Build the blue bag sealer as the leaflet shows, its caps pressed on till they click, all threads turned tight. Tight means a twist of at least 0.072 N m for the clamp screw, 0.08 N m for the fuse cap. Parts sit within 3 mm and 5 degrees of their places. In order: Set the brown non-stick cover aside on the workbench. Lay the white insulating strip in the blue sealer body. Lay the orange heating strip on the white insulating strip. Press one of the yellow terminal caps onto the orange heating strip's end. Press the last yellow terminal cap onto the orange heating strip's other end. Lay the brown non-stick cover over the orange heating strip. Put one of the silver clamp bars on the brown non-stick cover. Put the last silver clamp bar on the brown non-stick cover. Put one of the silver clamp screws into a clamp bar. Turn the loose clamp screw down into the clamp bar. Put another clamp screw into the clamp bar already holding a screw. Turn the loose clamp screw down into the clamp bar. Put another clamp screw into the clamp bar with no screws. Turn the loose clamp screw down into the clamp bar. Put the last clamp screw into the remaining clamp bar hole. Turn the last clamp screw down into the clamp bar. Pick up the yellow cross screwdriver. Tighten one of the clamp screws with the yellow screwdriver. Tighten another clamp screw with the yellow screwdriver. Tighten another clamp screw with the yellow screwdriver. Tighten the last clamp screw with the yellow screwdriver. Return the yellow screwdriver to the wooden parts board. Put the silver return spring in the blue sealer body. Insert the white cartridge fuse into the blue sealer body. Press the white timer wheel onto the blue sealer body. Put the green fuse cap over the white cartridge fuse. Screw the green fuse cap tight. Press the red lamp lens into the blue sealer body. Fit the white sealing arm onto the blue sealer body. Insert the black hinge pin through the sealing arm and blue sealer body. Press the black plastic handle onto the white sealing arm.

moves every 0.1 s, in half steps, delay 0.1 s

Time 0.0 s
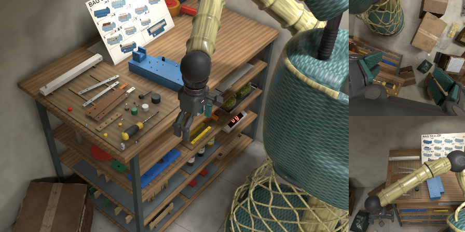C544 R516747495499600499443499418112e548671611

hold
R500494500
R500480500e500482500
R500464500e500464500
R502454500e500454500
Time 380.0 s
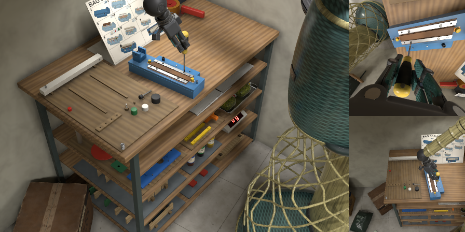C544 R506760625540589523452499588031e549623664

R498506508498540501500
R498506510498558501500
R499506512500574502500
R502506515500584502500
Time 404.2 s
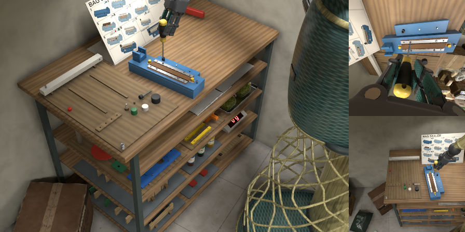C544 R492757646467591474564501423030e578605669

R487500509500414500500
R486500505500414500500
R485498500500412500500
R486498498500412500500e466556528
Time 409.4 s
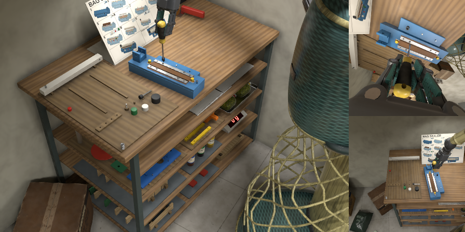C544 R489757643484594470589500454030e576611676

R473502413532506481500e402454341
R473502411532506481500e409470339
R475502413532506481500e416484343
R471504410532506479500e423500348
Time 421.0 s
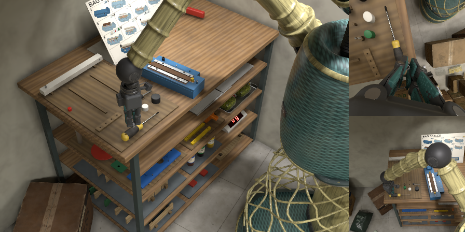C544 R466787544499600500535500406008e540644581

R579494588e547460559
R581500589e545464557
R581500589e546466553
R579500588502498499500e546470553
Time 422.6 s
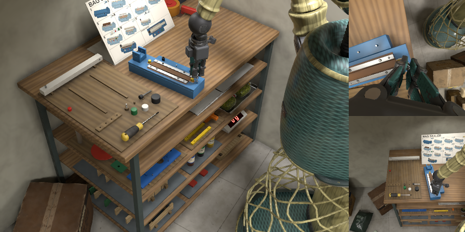C544 R524787611500600501537501407008e579622623

R500510502
R500504500
hold
R500502498
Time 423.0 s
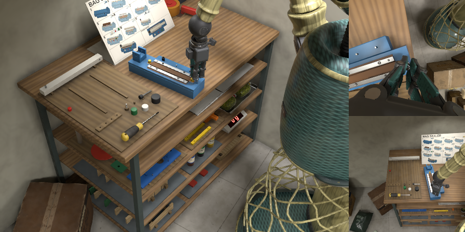C544 R525789612500600501537501407008e577623623

hold
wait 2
R500500500
R500502502
R500502502498500500500
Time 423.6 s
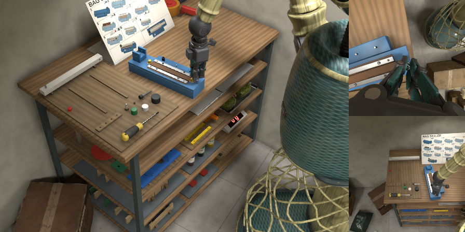C544 R525789612500600501537501407008e576623623

R500502500
R502506500
R500508498
R500510498
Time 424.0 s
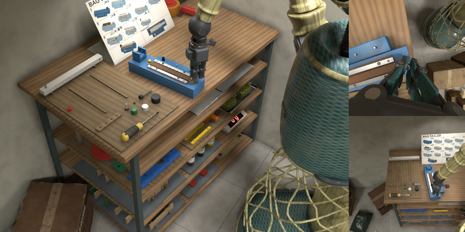C544 R525790612500600500537500407008e576624624

R500512500
R500512500
R500510498
R500506498
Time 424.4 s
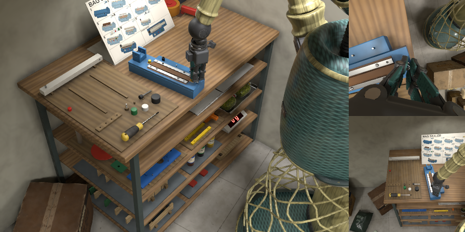C544 R525793612500600500537500407008e573625623

hold
hold
R500498500500500500511
hold
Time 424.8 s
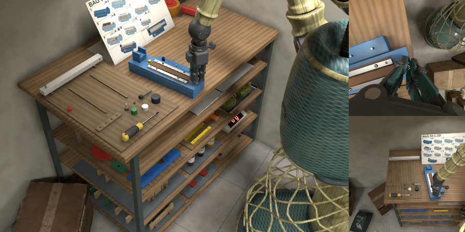C544 R525793612500600500537500407008e572625623

hold
hold
hold
hold
R499480498500500500506
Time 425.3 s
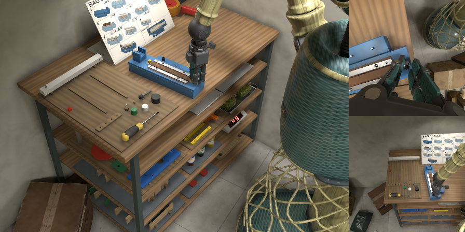C544 R525793612500600500537500407019e572625623

R495464497500504500500
R479470493500518500500
R456488487500532500500
R425498479500554498500e455510458
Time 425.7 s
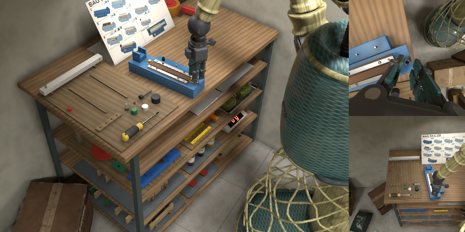C544 R523788611500600500532500405025e577623623

R402500471500572498500e439516439
R391500466500580500500e430522425
R384500462501584502500e431528414
R381500464501588502500
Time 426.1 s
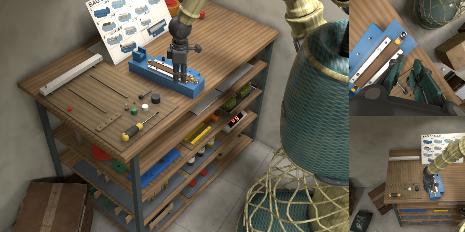C544 R504788605501600501484501401025e565626610

R381502464500588500500
R381500464500588502500
R383500464500588502500
R389500466500584502500
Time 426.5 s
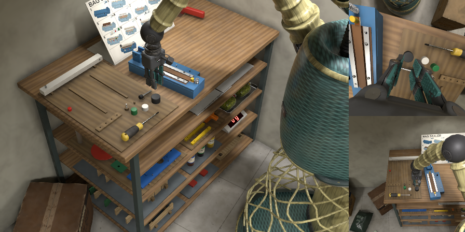C544 R478788597501600501427501432025e551635590

R396502470500576502500
R419514477502560500500
R444528484502542500500
R471540493500522502500
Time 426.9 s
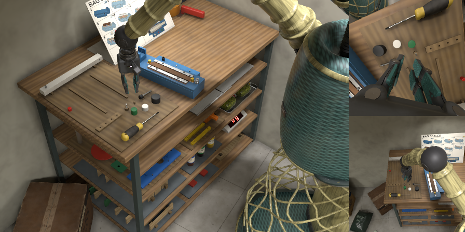C544 R457790589502600500402502481025e539646572

R492544500
R501530502
hold
hold
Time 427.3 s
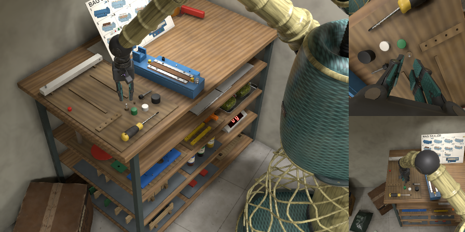C544 R453798588502600500400501491025e534653570

hold
hold
hold
R500514500502502500488
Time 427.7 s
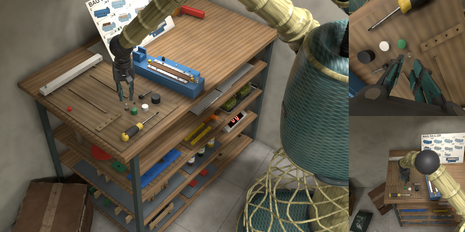C544 R453798588501600500400501490025e534652570

R498528500
R498536500500500500500
R500532500
R502518500500500502500
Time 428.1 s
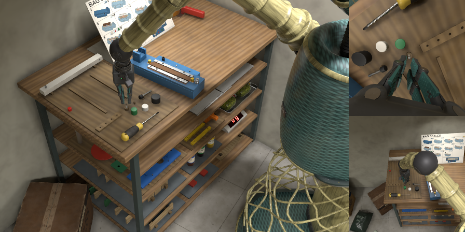C544 R453804588501600500400501491013e531656570

R500504500
hold
R500500500500500500493
hold
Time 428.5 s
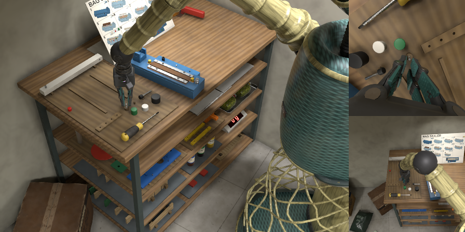C544 R453805588500600500400500491013e530656571

hold
hold
hold
R500500500500500500497
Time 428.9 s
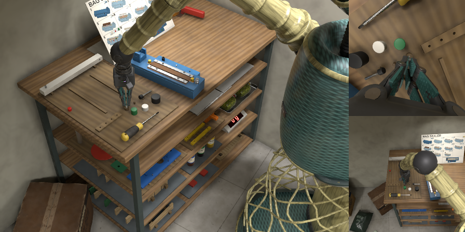C544 R453805588500600500400500491005e530656571

hold
hold
R500490498
R502476500
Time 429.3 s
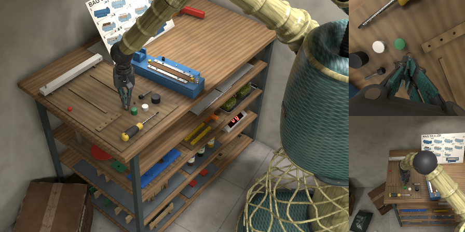C544 R453805588500600500400500491005e530656571

R504456507500498500500
R509436521500492500500
R520420544500486500500
R533414566500478500500
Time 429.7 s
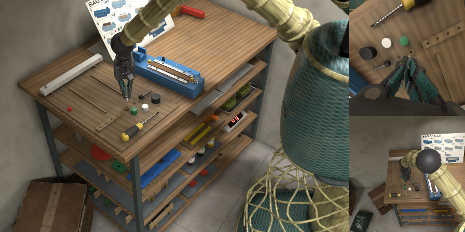C544 R454795591500600500401500487005e535651572

R544422587500470500500
R549438601500466498500
R551462610500464498500
R551480610500464498500
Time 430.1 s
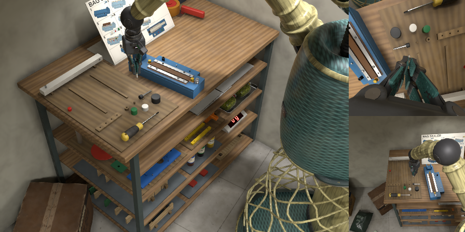C544 R463779611500600500406500466005e546638586

R551494608500464500500
R553498608500464500500
R553500608502464499500
R551502608502464499500e539496599
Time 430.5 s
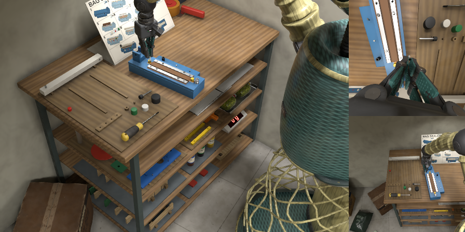C544 R474777635500600500419500442005e554633608

R545506598500466500500e537500596
R539516588500470500500e527506581
R529538563502478499500e503518561
R519560538502488499500e483528543
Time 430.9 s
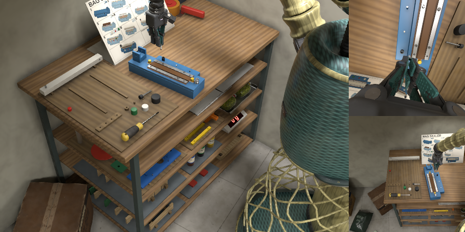C544 R483780656500600500435500424005e561633629

R508558517502494500500
R503542505
R500522498
R501510496
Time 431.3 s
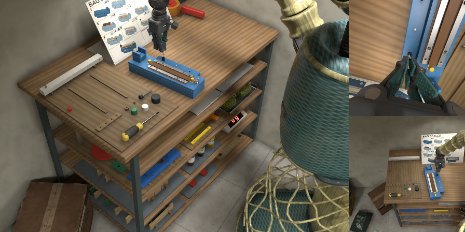C544 R485791660500600500438500421005e557639636

hold
R500502498
hold
hold
